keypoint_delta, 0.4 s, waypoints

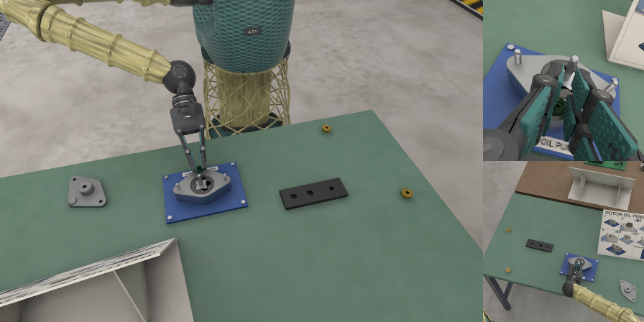R -124 582 466, 21 56 -80, -97 0 -26, 12. Camera 664, -2 78 63, 100 2 0

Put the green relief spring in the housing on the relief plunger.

R500501500514500504485500496
